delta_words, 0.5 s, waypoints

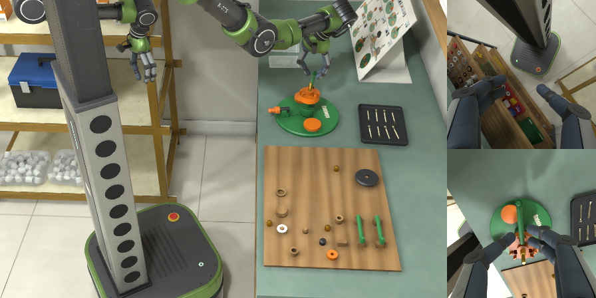R 290 1123 1539, 3 100 -1, 97 -3 -25, 18, tips 0 -18 145, 12 17 147, -12 17 147. L -280 1157 1565, 10 92 -39, -63 36 69, 49, tips 0 34 146, 12 -32 146, -12 -33 147. Base. Camera 2118, -1 69 72, 100 1 0

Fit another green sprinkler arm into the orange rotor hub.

R right 12 up 37 near 98 tipaway 1 cw 30 tipright 1 open 4t500498500i500502501m500502500 L left 1 tipaway 0 open 1t500500500i500500500m500499500 B500500500
